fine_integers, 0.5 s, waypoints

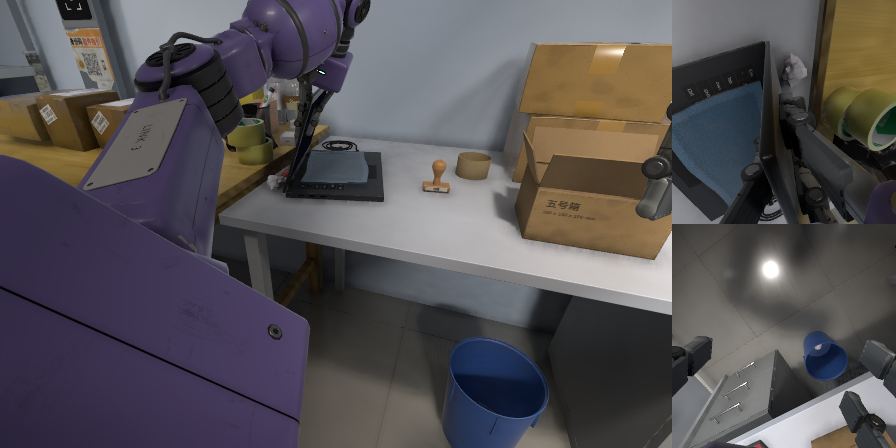R 554 102 216, 0 0 -100, 0 100 0, 128. L 499 781 153, -18 39 -90, -81 47 36, 6. Camera 243 82 325, 37 79 -50, 91 -42 0
55400,10212,21636,-3,31385,-1,12792,49885,78114,15323,-14544,26672,6791,614

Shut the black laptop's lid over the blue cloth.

55415,10238,21626,-12,31406,5,12796,53223,76005,13422,-13993,27373,12016,33
